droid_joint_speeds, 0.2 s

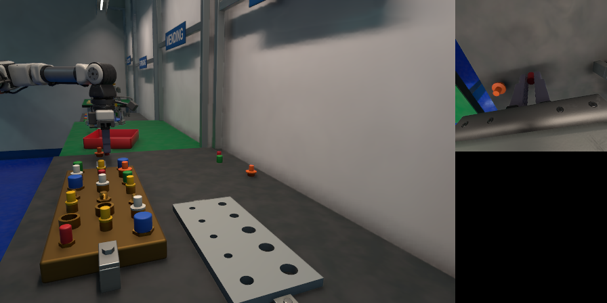R joints -91 96 82 136 81 91 138, 549 127 45, 1 0 -100, -5 -100 0, 13. Torso joints 584. Base. Camera 473 -845 256, 44 87 -23, 89 -45 3

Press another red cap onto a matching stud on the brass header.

[0.26, 0.17, -0.32, 0.20, -0.35, 0.05, -0.50, 1.00, 0.000, 0.000, 0.000, 0.00]
